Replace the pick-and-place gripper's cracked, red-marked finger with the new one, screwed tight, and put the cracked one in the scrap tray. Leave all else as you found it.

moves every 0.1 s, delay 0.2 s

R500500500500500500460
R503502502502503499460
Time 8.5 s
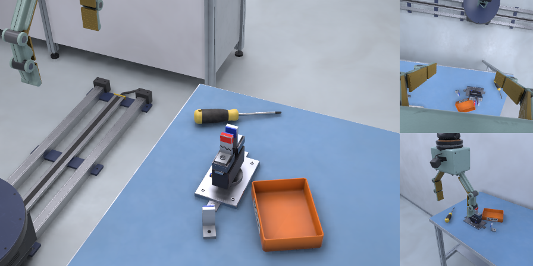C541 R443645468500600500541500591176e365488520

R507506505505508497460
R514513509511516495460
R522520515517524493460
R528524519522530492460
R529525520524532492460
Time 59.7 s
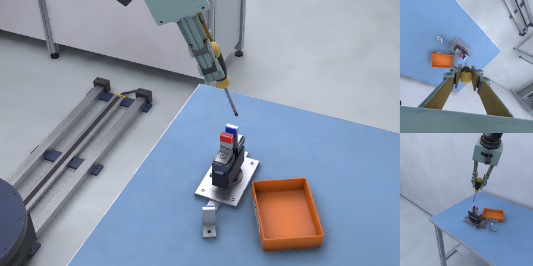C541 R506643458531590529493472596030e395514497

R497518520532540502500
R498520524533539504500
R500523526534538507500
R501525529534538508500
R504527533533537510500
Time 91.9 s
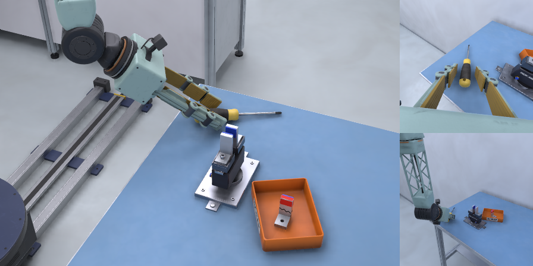C541 R509713512576564509512500401060e430541511

R500500500500500500460
R499500500500500500460
R500500500500500500460
R500500500500500500462
hold
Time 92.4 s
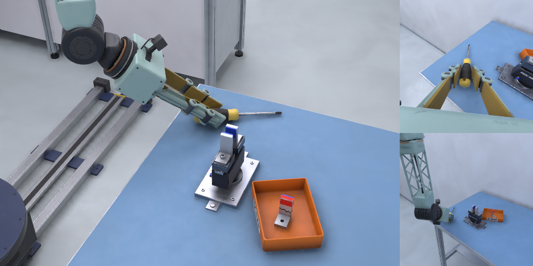C541 R509713513576564509512500401033e430541511

hold
hold
R500496496498497498500
R501491490495493496500
R501483479490487492500
R501477468486481487500
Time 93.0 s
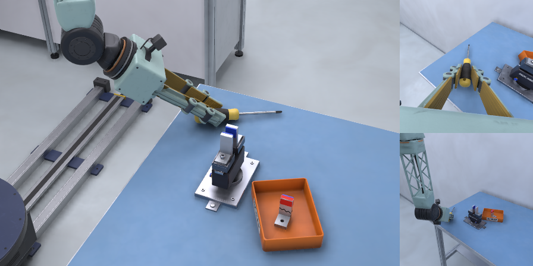C541 R509712511577563509515497401032e430541510

R502473456481476482500
R503472448478473478500
R506470443475472475500
R509466441472472472500
R513462445470473470500
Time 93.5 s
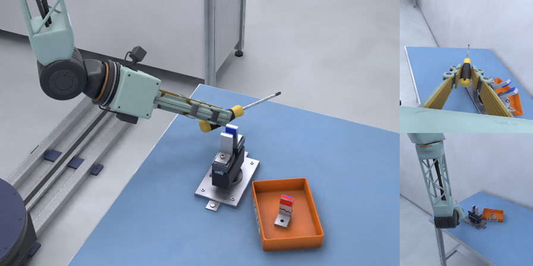C541 R510699490586546523545456422032e419543488

R515458449469474469500
R518454451468477468500
R500501500498500500500 B500500500
R499500499
hold
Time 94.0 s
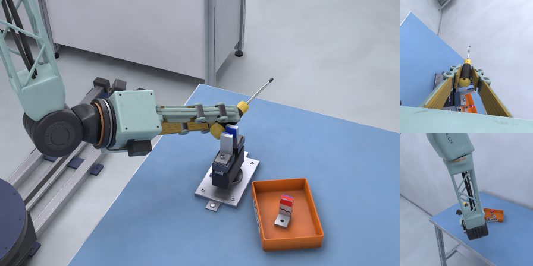C541 R513688476588529539544421457032e411552467

hold
hold
hold
R498497500
R495493501
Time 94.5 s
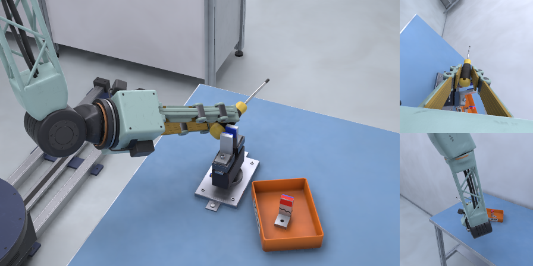C541 R513689476584532544550422461032e410551467

R490486504
R487480504500500499500
R490472500497497496500
R497467494492493493500
R505466484486488488500
